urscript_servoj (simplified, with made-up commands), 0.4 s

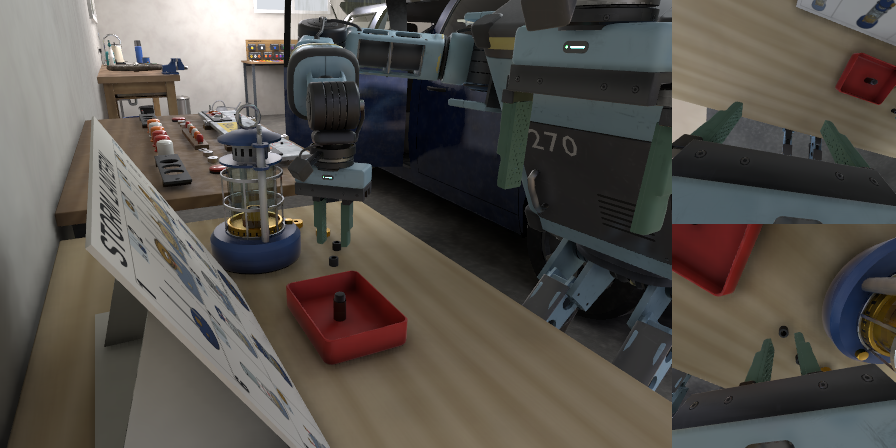R joints 128 37 -108 110 -88 76 30, 471 -159 51, -1 0 -100, 67 -74 0, 30. L joints 130 49 -79 107 -77 106 -119, 476 242 238, 0 0 -100, 0 -100 0, 110. Torso joints 373. Base. Camera 808 465 349, -45 -82 -36, -88 48 0
right: servoj([2.2298, 0.6515, -1.8879, 1.9247, -1.5355, 1.3228, 0.5190])
right: rq_move(185)
left: servoj([2.2757, 0.8533, -1.3810, 1.8663, -1.3471, 1.8466, -2.0850])
left: rq_move(0)
set_torso([0.373])
set_base([0.000, 0.000, 0.0000])

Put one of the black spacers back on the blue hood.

right: servoj([2.2235, 0.6490, -1.8898, 1.9232, -1.5433, 1.3191, 0.5101])
